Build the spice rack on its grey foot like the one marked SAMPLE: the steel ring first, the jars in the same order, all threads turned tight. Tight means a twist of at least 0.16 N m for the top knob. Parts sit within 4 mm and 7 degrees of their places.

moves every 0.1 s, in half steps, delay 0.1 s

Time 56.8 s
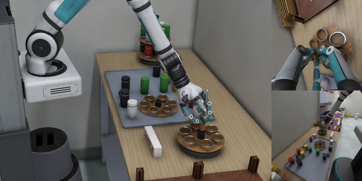C528 R567689559553581475466547582020t500480647i516494645m511514645r490513646l482494647e477554574

R503500497r500501500l499500500
Rt500499500i501499500m501501500r499501500
Rm501501500r499501500l499499500
R500496497t500499500i502500500m501502500r499502500l499499500
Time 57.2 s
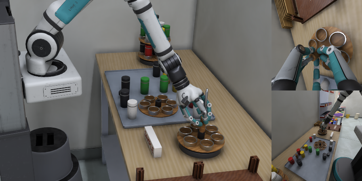C528 R568690559553581475467547582022t500478647i517493646m511515645r489513646l480494647e478555574

Rt500498499m501502500r499502500l498499499
R499498499500500500500t500499500m501502500
Rl499500500
Ri501500500r499502500
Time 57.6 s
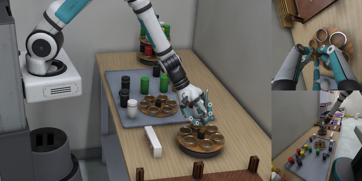C528 R568690559553581474467547582026t500477647i518493646m512517645r488515646l479493646e478555574

Ri502500501m500501501r499502501
Ri503500501r499503501
Rm501501501r499502501
Rt500500499
Ri501500500
R499484499
R499464499
